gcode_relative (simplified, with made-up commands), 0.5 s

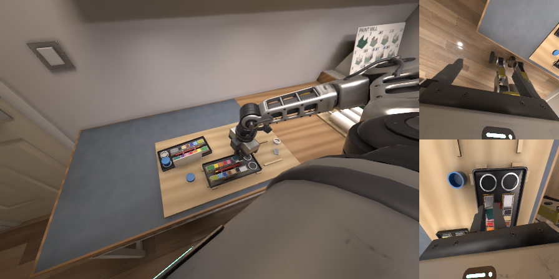R 300 -322 53, 0 0 -100, -100 8 0, 18. L 300 300 321, 0 0 -100, 0 -100 0, 110. Base. Head -34 50. Camera 104 -43 534, 53 -36 -77, -56 -83 0

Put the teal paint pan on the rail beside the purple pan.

T1 G91 G1 X-3.9 Y-13.3 Z-3.1 A-0.1 B0.1 C-9.3 S0.5
